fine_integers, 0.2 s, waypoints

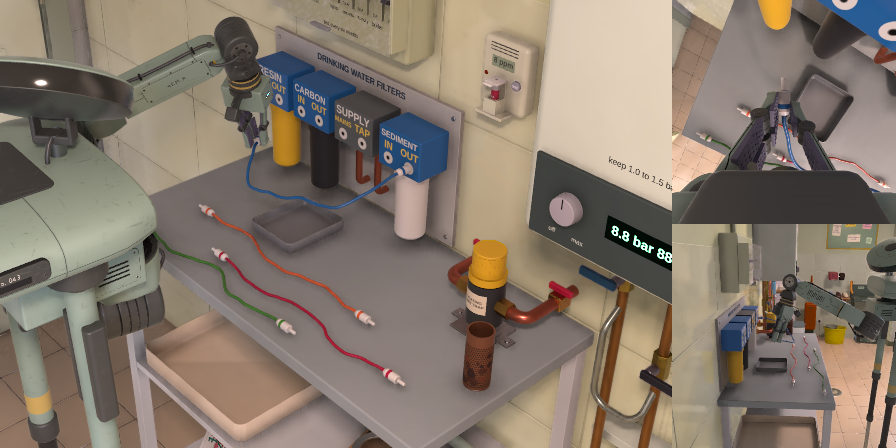R 684 267 188, 26 16 -95, 52 -85 0, 14. Base. Camera -373 -1306 1190, 53 66 -54, 78 -62 0
68436,26691,18761,-29062,-8128,-4612,1442,0,0,0

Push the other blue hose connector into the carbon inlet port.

69985,27102,20661,-29746,-5656,-4342,0,20,-1,0
